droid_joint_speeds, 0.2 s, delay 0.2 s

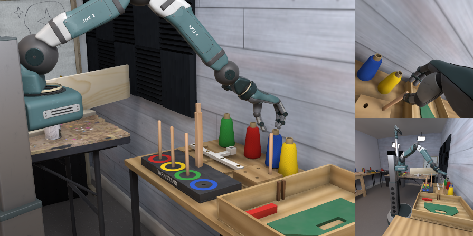R joints 36 53 88 -9 0, 633 -396 199, 15 -11 -98, 80 -57 19, 30, tips 15 24 125, 24 69 126, 6 69 126. Torso joints 800. Base. Camera -571 -1180 612, 68 68 -26, 70 -71 -3

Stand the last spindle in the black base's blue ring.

[0.01, -0.01, 0.02, -0.01, -0.01, 0.68, 0.000, 0.000, 0.000, 0.000, 0.000, 0.000, 0.000, 0.000, 0.000, 0.000, 0.000, 0.000, 0.00]
